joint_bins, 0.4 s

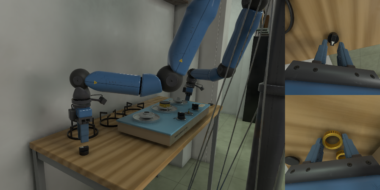R joints 23 15 71 6 -82 -55, 516 -372 20, 12 7 -99, -53 85 0, 50. L joints 47 14 82 0 -96 29, 381 542 68, 0 0 -100, -97 24 0, 28. Torso joints 775. Base. Camera -281 885 394, 69 -69 -22, -70 -71 2

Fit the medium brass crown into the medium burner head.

126 124 144 128 116 129 110 128 128 128 128 128 128 77 128 128 128 128
